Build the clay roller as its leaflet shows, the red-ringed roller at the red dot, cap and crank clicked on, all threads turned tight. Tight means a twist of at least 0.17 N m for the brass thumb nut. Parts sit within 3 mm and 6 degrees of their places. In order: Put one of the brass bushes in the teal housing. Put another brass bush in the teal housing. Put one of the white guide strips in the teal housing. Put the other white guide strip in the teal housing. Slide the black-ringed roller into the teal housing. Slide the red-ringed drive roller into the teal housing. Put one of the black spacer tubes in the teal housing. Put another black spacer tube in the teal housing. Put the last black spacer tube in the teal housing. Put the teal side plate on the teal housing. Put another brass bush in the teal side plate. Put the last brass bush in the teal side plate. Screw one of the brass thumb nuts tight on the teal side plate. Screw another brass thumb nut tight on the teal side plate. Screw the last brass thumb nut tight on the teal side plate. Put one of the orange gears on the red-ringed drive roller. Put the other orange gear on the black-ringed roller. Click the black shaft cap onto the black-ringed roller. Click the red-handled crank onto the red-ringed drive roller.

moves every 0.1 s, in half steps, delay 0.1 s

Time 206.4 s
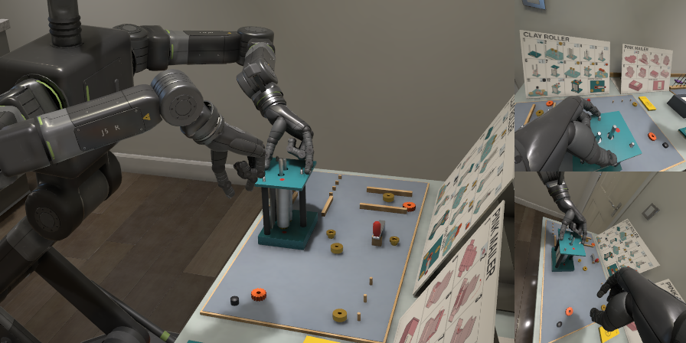C526 R486639526500600500585500552011t515528624i515566625m507543574r490540566l479540559e394602486 L507659584479571433404498528051t514498626i515410627m506455564r490458557l478459552e490631702

Lm500500506r500500503l500501503
Lm500500503r500500502l500500502
L499498502r500501503
Lr500500502
Lm500500501r500500502l500500501
R504500508500498500500t500495500i500504500 L499494504
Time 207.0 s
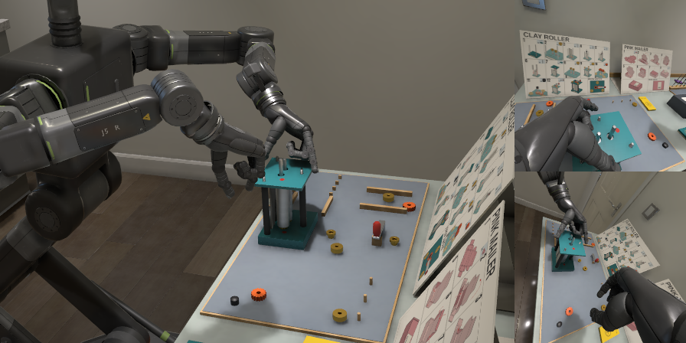C526 R486639526500600500585500552011t515528624i515566625m507543574r490540566l479540559e394602486 L507659584479571433404498528072t515512623i515394624m506457574r490460565l478460558e490631702

R513502517500496500500 L499488504500502500500
R529510538500492500500t500496500e541490510 L502480511503506499500
R549518559500490500500e564486518 L507472523508512496500l501500501
R564526577498486499500e582482526 L514468539515518494500
R574528587498484499500 L516470552520524492500
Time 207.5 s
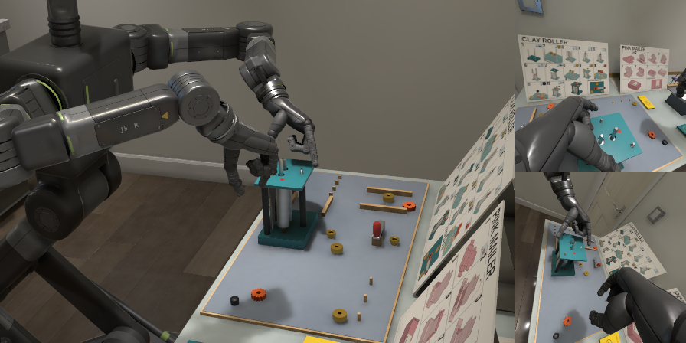C526 R492642533500600501582500557018t515524624i515569625m507543574r490540566l479540559e400600487 L508655586477574436405498532072t515512623i515394624m506457574r490460566l479461559e490628704

R575528589498482499500 L519472562523530489500
R574530591501482498500 L518476565524532487500
R573530589501482498500 L518476563522532484500
R575528588501482498500e594510558 L520476564522532484500
R574532587500484500500e593512566 L518476563520532484500e486476523
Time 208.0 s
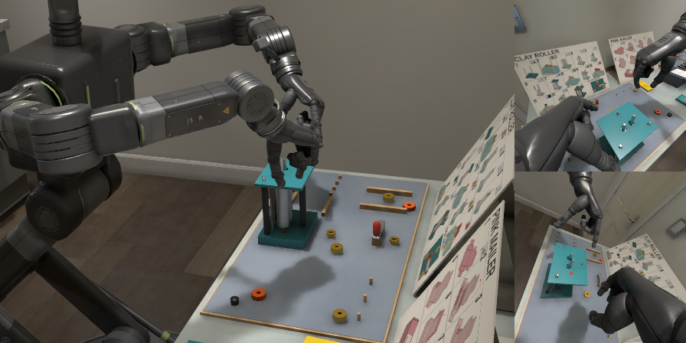C526 R510650554500600500573500568018t515524624i515569625m507543574r490540566l479540559e423601497 L512650601472586457415499553072t515512623i515394624m506457574r490460566l479461560e487619711

R570538584500484500500e590520571 L518478563521532482500
R564552577501486498500 L518476563519532481500
R554570563501488498500 L516480563520534479500
R542590549501490498500 L516478563520532479500
R529602533501492498500e539560539 L515478560518532479500
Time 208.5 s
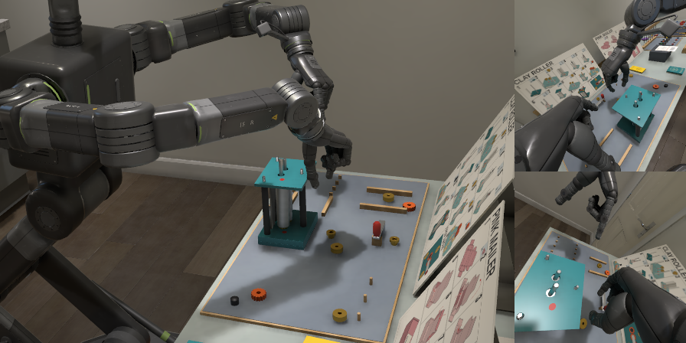C526 R525662572499600500565500576018t515524624i515569625m507543574r490540566l479540559e443607513 L517646617476595478432500573072t515512623i515394624m506457574r490460566l479461560e483615717

R516604520 L515478560516532478500
R506602508 L514478562514532477500
R501582504 L514478562515532476500
R498554499 L514480562512530477500
R498526499 L511482553509526480500
